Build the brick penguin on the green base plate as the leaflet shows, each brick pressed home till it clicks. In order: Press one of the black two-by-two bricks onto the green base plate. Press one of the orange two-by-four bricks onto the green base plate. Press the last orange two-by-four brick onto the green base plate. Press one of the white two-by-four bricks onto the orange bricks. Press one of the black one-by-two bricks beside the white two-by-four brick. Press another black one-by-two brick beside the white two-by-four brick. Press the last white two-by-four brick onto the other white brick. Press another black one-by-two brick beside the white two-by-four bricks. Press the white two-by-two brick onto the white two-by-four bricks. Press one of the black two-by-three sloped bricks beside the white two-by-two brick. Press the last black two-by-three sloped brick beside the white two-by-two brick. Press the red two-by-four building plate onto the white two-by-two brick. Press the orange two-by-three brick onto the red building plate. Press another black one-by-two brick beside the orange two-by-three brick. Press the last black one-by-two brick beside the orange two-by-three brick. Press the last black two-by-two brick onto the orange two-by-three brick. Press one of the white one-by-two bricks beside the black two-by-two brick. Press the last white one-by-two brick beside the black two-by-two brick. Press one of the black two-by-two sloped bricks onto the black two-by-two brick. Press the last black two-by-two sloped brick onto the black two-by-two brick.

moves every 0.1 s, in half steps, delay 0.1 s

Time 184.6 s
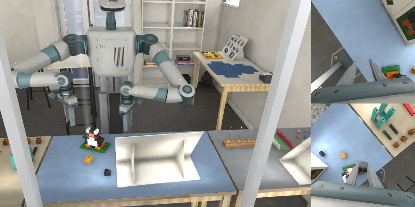C527 R389691550500600500430500572031e306631565 L463718584500600500471500404049e547657588

R549498513500546500500
R548500515500546500500
R548500520500546500500
R546502521500546500500
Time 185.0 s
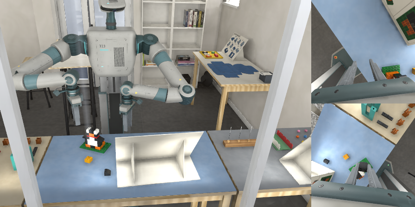C527 R397691552500600500454500589031e314634560 L463718584500600500471500404049e547657588

R544504524500548500500
R539508524500548500500e541516481
R536508523500548500500e535502481
R530512520500546500500e528492482
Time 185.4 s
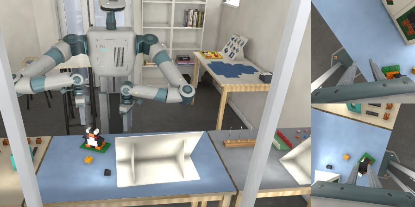C527 R405692555500600500482500598031e322638556 L463718584500600500471500404049e547657588

R526514520500546500500e524498487
R519518517500546500500
R512520512500548500500
R505524504500540500500
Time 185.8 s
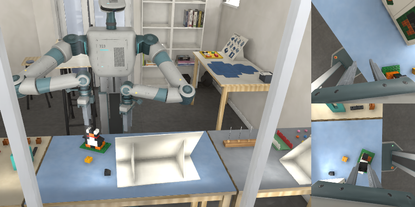C527 R410694559500600500510500599031e326638553 L463718584500600500471500404049e547657587

R501530503498526499500
R501526503498512499500
R501516503
hold
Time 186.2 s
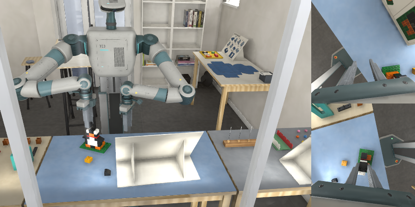C527 R411699559500600500529500596031e327642555 L463718584500600500471500404049e547657587

hold
hold
R504502502
R506506501
R506508501
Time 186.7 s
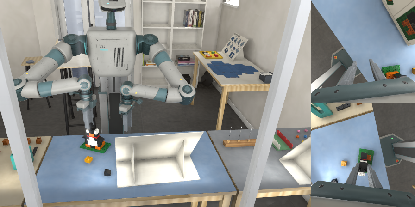C527 R411700559500600500529500596031e327643555 L463718584500600500471500404049e547657588

R504508502500502500500
R502506501
R501506503
R499504502
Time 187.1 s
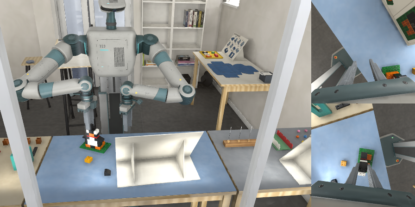C527 R412702559500600500530500595031e328644555 L463718584500600500471500404049e547657588

R497502503
R498500499
R501500498
R504500500
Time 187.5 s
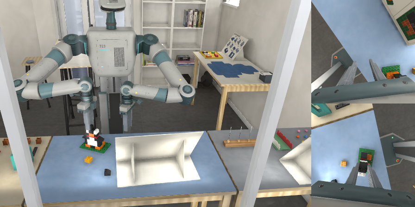C527 R411703559500600500530500595031e327644555 L463718584500600500471500404049e547657588

R505500502
R504500506
R500502509
R499508506
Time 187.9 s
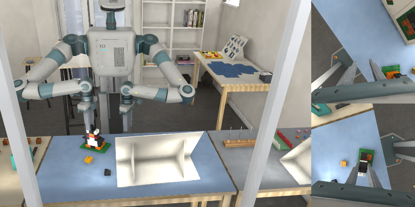C527 R412703559500600500530500595031e328644555 L463718584500600500471500404049e547657588

R498514504
R497520501
R497522501
hold
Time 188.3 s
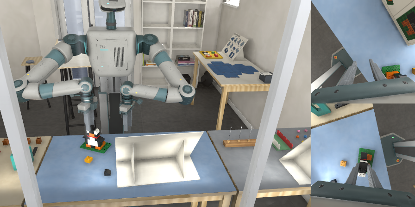C527 R412704559500600500530500595031e328645555 L463718585500600500471500404049e547657588

hold
R499510502
R499502502
R499500502
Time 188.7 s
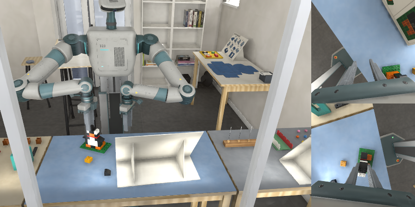C527 R412704559501600500530500595031e327645555 L463718585500600500471500404049e547657588

hold
R498500504
hold
hold
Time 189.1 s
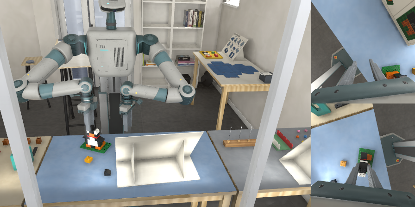C527 R412704559500600500530500595031e328645555 L463718584500600500471500404049e547657587

R499500502500500500518
hold
R499500502
hold
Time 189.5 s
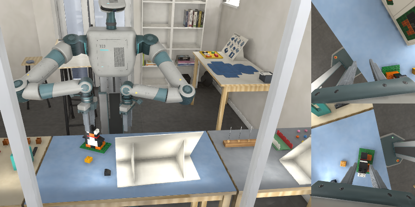C527 R412704559500600500530500595049e327645555 L463718584500600500471500404049e547657587

R501494503
R501476503500498500500
R500454496500496500500
R498442466500492500500
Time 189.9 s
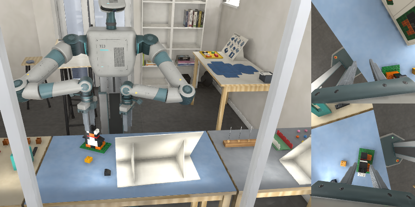C527 R412702559501600500529500596049e327644555 L463718584500600500471500404049e547657587

R497444433502488501500
R502464400502484501500
R509490383500482500503
R521522382500482500500
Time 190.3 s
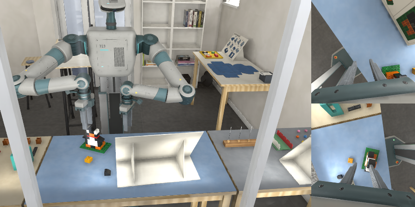C527 R412694546500600501522499598050e328637552 L463718584500600500471500404049e547657587

R530546386497482501500
R543560395497482501500
R554564399497482501500
R568566408498482499500
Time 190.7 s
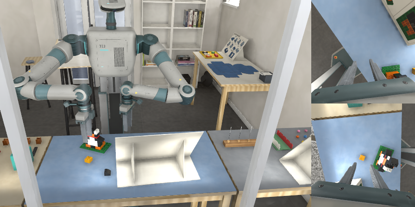C527 R417701526500600501511499599052e334637549 L463718584500600500471500404049e547657587

R578566415496482498500
R588566426496482498500
R592568436496482498500
R586566451496482500500
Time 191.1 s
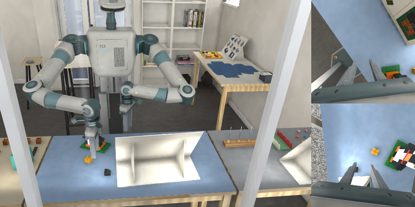C527 R431713511500600502500498600052e351641545 L463718584500600500471500404049e547657587

R574564463496482500500
R555556476496482498500
R537548486496482498500
R519530493
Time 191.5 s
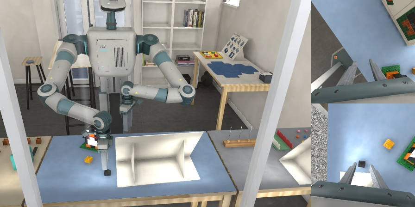C527 R443724504500600501489499599052e369645545 L463718584500600500471500404049e547657587

R509514500498494499500
hold
hold
hold
hold
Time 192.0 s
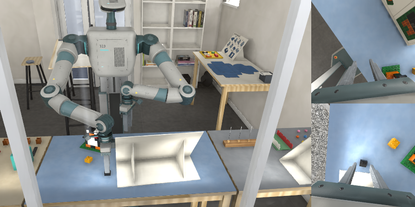C527 R445727503500600501485499599052e372646545 L463718584500600500471500404049e547657587

hold
R497498503
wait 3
R497516501500498500500
R497532501498496499500
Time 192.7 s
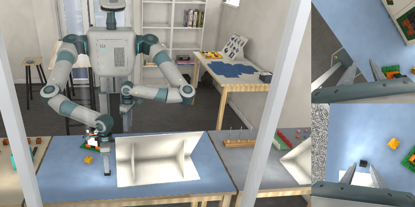C527 R445727503500600500485500599052e372646545 L463718584500600500471500404049e547657588

R497542503
R497538501
R499526502
R499516502
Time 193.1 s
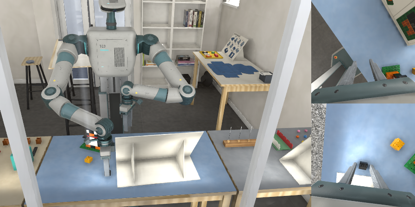C527 R444733503500600500483500599052e372649546 L463718584500600500471500404049e547657588

hold
hold
hold
R499498502500500500460
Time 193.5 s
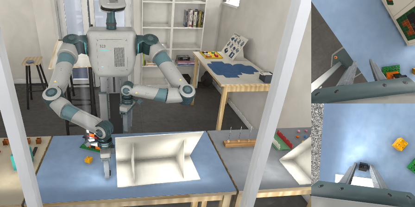C527 R444736503500600500483500599052e373650547 L463718584500600500471500404049e547657587

R499498502500500500460
R499498502500500500460
R499498502500500500490
R499484502500500500490
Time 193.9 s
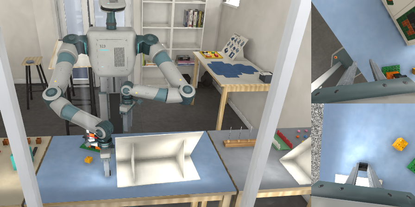C527 R444736503500600500483500599031e373650547 L463718584500600500471500404049e547657587

R499464502500502500490
R494434513500506500500
R486412531500512500500
R477398551500518500500
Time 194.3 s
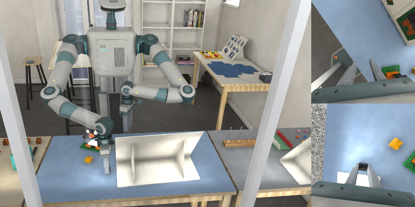C527 R444729504500600500485500599031e371648546 L463718584500600500471500404049e547657588

R469396569502520501500
R461400581502520501500
R458404588502520501500
R458406593502522501500
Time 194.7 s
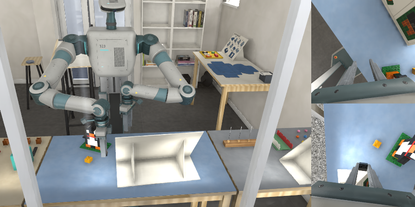C527 R439711516501600499497501600031e360642544 L463718584500600500471500404049e547657588

R457408595504522502500
R456414597504522502500
R454430602504520502500
R450454609502520501500
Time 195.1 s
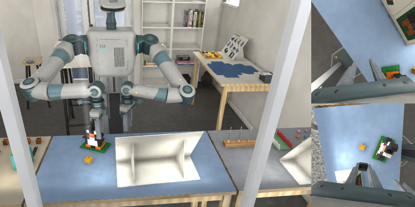C527 R431695532501600499510501599031e349637545 L463718584500600500471500404049e547657588

R448482615502520501500e449482510
R451510607504522502500e453490512
R460532587504522502500
R475544561504518500500
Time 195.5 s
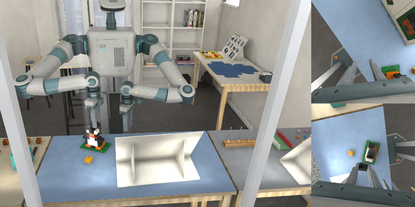C527 R423693551500600499523501597031e340634547 L463718584500600500471500404049e547657588

R488546532503512499500
R496534514
R498518504
hold
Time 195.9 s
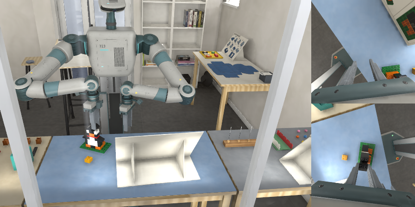C527 R421700556501600500530500596031e336639549 L463718584500600500471500404049e547657588

hold
hold
R496502505500502500500
R492508507500504500500
R492510507
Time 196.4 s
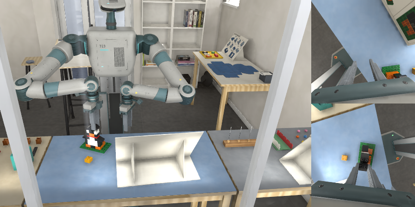C527 R420701556501600500530500595031e336640550 L463718584500600500471500404049e547657588

R493508506
R497506503
hold
R501504503
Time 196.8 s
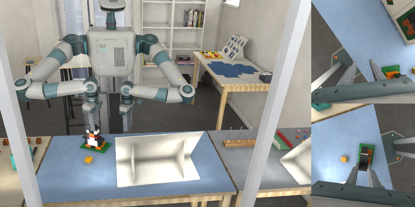C527 R419702557501600500531500595031e334641551 L463718584500600500471500404049e547657588

R501504503
R501510503
R499516502
R499520502
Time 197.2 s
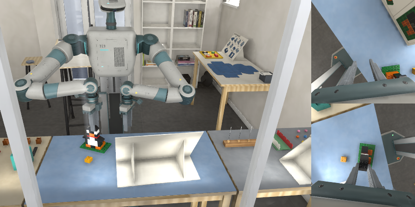C527 R419703557501600500531500595031e335641551 L463718584500600500471500404049e547657588

R499522502
hold
hold
R498510504
R498502504
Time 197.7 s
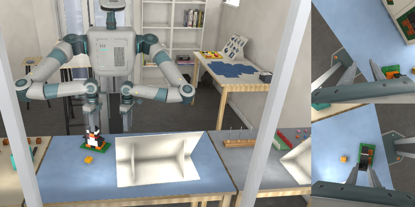C527 R419704557501600500531500595031e335642551 L463718585500600500471500404049e547657588

R498500504
hold
hold
R498500504499500502518
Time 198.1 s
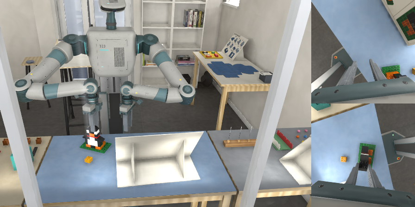C527 R419704557501600500531500595031e334642551 L463718584500600500471500404049e547657588

hold
hold
hold
R502494501
